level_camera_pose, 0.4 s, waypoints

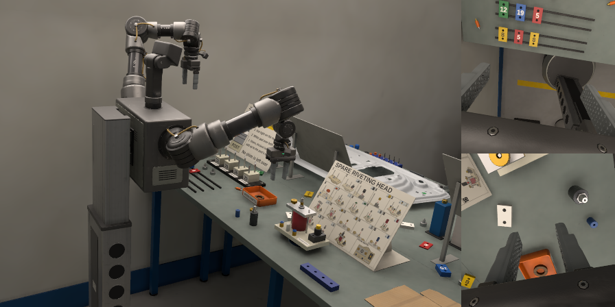R 250 753 2000, 0 100 0, -92 0 -39, 42. L -157 499 2482, 0 100 0, 47 0 -88, 110. Base. Camera 961, 2 32 95, 100 -7 0
R562688750500600500408500461042 L461625871500600500547500412110 B500500500

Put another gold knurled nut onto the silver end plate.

R550693765500600500461500408042
